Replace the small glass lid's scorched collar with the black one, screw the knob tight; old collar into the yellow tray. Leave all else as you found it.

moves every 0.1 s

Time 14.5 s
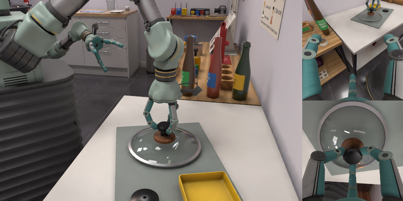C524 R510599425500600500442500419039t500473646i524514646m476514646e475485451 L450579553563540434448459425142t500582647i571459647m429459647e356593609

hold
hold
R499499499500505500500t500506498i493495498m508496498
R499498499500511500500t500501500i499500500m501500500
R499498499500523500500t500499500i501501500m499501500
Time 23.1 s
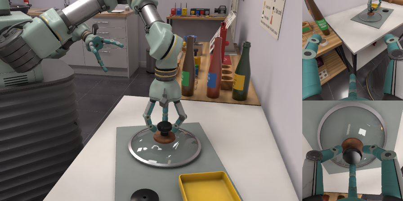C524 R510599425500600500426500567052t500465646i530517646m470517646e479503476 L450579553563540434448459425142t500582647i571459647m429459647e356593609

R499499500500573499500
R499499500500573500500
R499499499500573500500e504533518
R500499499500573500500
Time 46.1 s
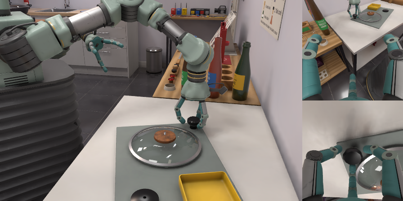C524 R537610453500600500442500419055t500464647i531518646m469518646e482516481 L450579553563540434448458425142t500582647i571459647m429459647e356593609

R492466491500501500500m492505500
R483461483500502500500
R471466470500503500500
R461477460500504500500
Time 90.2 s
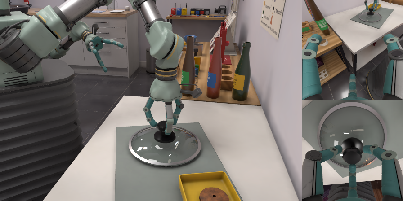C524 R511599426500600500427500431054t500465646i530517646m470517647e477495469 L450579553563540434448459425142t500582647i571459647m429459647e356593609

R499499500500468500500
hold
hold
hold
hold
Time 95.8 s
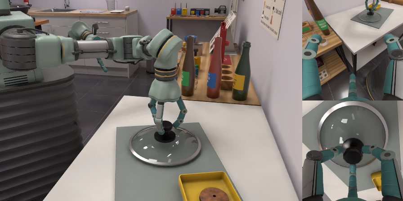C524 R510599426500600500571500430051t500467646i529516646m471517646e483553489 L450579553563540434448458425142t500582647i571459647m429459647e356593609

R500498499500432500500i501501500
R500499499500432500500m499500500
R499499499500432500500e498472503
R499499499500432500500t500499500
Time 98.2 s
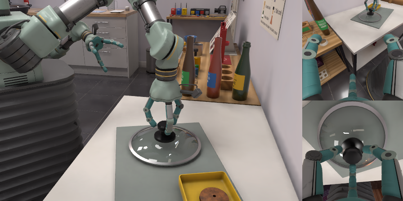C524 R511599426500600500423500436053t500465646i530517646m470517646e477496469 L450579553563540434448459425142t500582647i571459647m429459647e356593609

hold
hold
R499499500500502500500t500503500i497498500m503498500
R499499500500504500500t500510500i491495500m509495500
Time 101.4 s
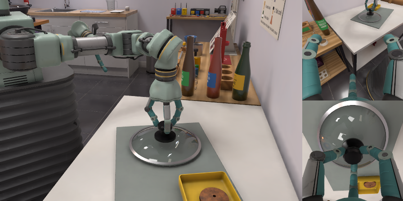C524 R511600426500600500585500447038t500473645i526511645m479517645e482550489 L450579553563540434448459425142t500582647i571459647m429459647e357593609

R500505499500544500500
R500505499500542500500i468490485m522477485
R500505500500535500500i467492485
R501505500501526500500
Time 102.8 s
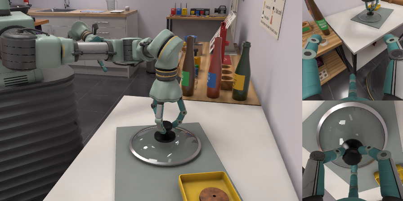C524 R511600427501600499556499417038t500473645i523509645m477518646e482557488 L450579554564540434448459425142t500582647i571459647m429459647e356593609

R497505497500511500500i468500485m522470483
R497505497500514500500
R498505497500514501500i467501485m520468483
R500500499500499500500
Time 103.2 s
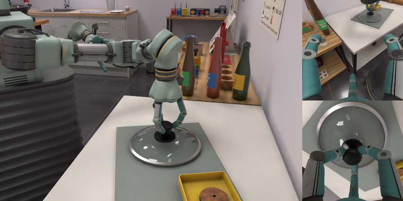C524 R511600427501600499545498411038t500473645i524508645m478519645e482559488 L450579554563540434448458425142t500582647i571459647m429459647e356593609

Rt501521491i466503486m519466483
hold
Rt501521491i468503486
R498500498
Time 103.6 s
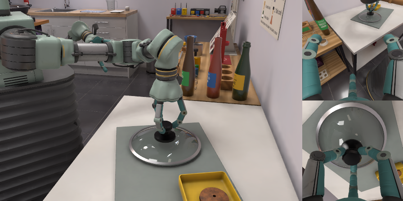C524 R512600427501600498551498414038t500473645i522510645m476518646e482558489 L450579553563540434448458425142t500582647i571459647m429459647e356593609

Rt501517493i474502489m519473486
Rt500507498i490501497m508489497
R498499498t500499500i501500500m500500501
Rt500498500i502501500m499501500
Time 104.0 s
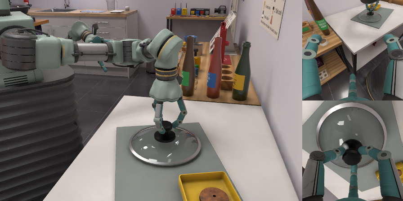C524 R511599427501600498551498414041t500472646i524510645m475519647e482558489 L450579553563540434448458425142t500582647i571459647m429459647e356593609

R499497498t500497500i502502500m497501500
R499490498t500496500i502503500m497501500
R499479498501500499500t500488501i512509501m489503500
R497468498505500495500t500481501i519513501m483507500
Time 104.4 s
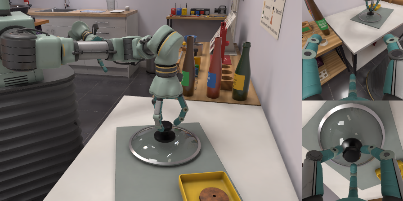C524 R511596427502600499550498414057t500463646i530515646m468521647e482556489 L450579553563540434448458425142t500582647i571459647m429459647e356593609

R494460498509500489500t500475501i523515501m478510500
R489457498513500485500t500478500i520513500m481509500
R483458499514500483500i513509500m487506500
R476462500514499482500
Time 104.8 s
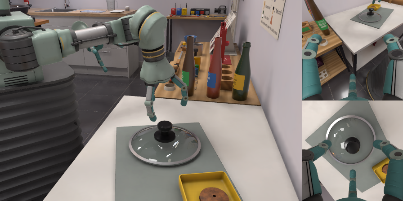C524 R508581427520597514550502414107t500438647i553530647m447531647e484537487 L450579553563540434448459425142t500582647i571459647m429459647e356593609

R470466501514499482500
R466470501514500482500
R464473501515500483500
R466477501513500485500
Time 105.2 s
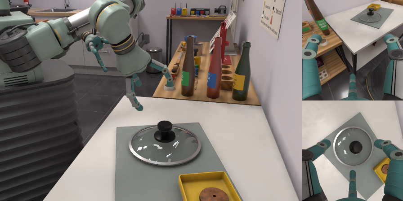C524 R499572428538588528551505414109t500437647i554531647m446532647e482513480 L450579553563540434448458425142t500582647i571459647m429459647e356593609

R471482501511499487500e487446471
R482489501507500492500
hold
R498498500
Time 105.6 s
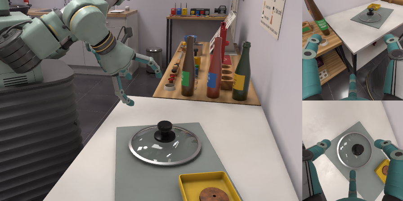C524 R491567429549579537552507415109t500437647i554531647m446532647e478498471 L450579553563540434448459425142t500582647i571459647m429459647e357594609

hold
hold
hold
hold
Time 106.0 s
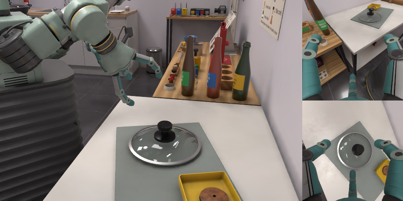C524 R491567429548580537552508415109t500437647i554531647m446532647e478498471 L450579553563540434448458425142t500582647i571459647m429459647e357593609

hold
hold
hold
hold
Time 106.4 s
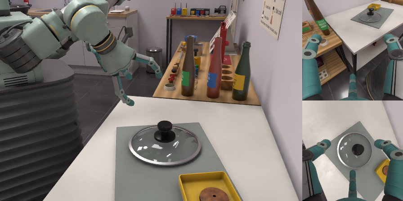C524 R491567429548580537552508415109t500437647i554531647m446532647e478498471 L450579553563540434448458425142t500582647i571459647m429459647e357593609

done
